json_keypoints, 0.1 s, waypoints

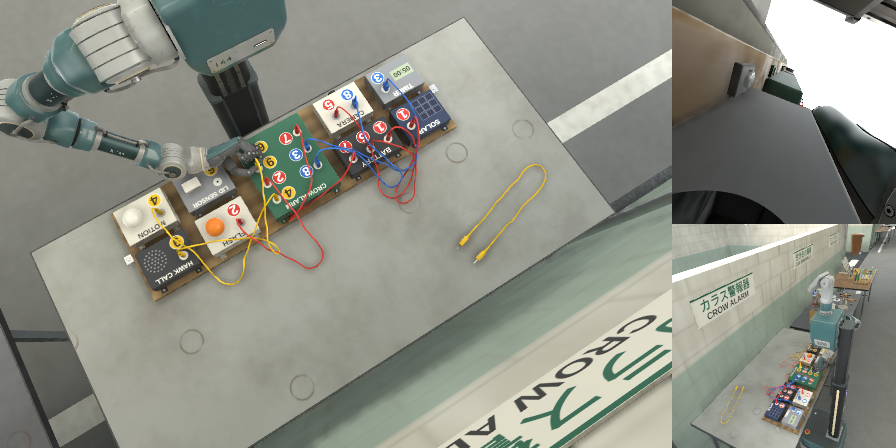R 159 -42 49, 80 52 -31, -52 85 8, 0, tips 11 37 105, 19 55 109, 7 45 63, -10 43 55, -22 42 51. Base. Camera 630 -91 1187, -20 12 -97, 50 86 0
{"arm": {"points": [63.3, -103.8, 86.7, 164.2, -50.3, 48.6, 153.8, -33.3, 50.1], "thumb": [11.2, 36.8, 105.0], "index": [18.8, 55.3, 108.5], "middle": [6.7, 44.8, 62.5], "ring": [-9.9, 43.4, 55.5], "little": [-21.8, 41.7, 50.8]}, "base": [0.0, 0.0, 0.000]}

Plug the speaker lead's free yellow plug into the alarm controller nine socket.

{"arm": {"points": [62.9, -105.4, 95.3, 163.8, -52.5, 56.6, 153.5, -35.5, 58.0], "thumb": [16.1, 49.7, 99.0], "index": [21.8, 42.2, 100.6], "middle": [6.7, 44.9, 63.3], "ring": [-10.1, 42.8, 56.0], "little": [-21.1, 41.4, 51.6]}, "base": [-0.1, 0.0, 0.000]}
